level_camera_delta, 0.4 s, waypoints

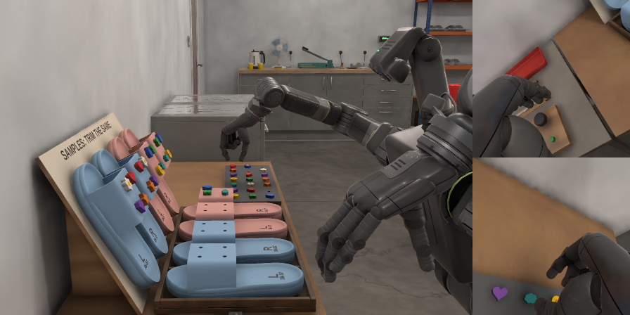R -6 332 1364, 0 100 -1, -95 1 31, 16, tips 15 25 124, 15 69 126, 6 44 75, -10 40 66, -22 39 60. L 162 246 493, 0 100 0, 100 0 2, 96, tips 15 12 123, 21 -106 124, 4 -106 125, -13 -107 122, -28 -104 102. Base. Camera 432, 0 24 97, 100 0 0

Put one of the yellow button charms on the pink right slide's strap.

R498555570501510500499t500500500i500500500m500499500r500500500l500500500 L500500500500500500500 B501500500
